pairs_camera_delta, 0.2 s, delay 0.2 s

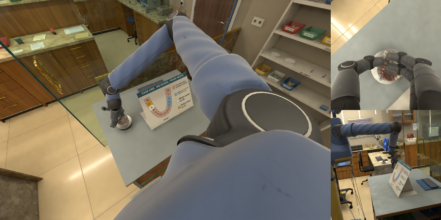R -350 75 915, -26 46 85, 21 -83 51, 3, tips 0 -14 159, 15 9 160, -15 14 161. Base. Head -45 52. Camera 1725, 0 -61 -79

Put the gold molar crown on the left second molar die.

position x=+0 y=+0 z=+0 grip=+9 thumb thumb_x=+0 thumb_y=-4 thumb_z=+0 index index_x=+0 index_y=+7 index_z=+0 middle middle_x=+0 middle_y=+3 middle_z=+0 | base forward=+0 left=+0 turn_left=+0.0
